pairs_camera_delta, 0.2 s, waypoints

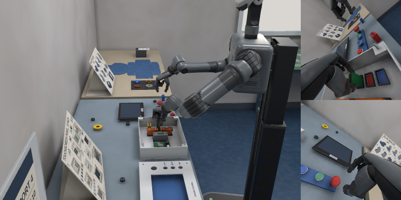R 75 -68 2081, -1 91 41, -99 -7 13, 21, tips 17 20 124, 26 72 125, 6 44 75, -13 40 67. L 48 138 1846, -22 90 39, 46 44 -77, 11, tips 11 -28 122, 25 -65 124, 6 -45 63, -14 -42 56. Base. Camera 928, 1 -91 -41

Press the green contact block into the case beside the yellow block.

R: position x=-1 y=+0 z=+0 grip=-1 thumb thumb_x=-1 thumb_y=+0 thumb_z=+0 index index_x=+0 index_y=+0 index_z=+0 middle middle_x=+0 middle_y=-1 middle_z=+0 ring ring_x=+0 ring_y=+0 ring_z=+0 | L: position x=+0 y=-3 z=-1 rotation rx=-0.3 ry=+0.1 rz=-0.1 grip=-11 thumb thumb_x=+7 thumb_y=-26 thumb_z=-9 index index_x=-2 index_y=+25 index_z=-10 middle middle_x=+0 middle_y=+0 middle_z=+1 ring ring_x=+0 ring_y=+0 ring_z=+0 | base forward=+0 left=+0 turn_left=+0.0
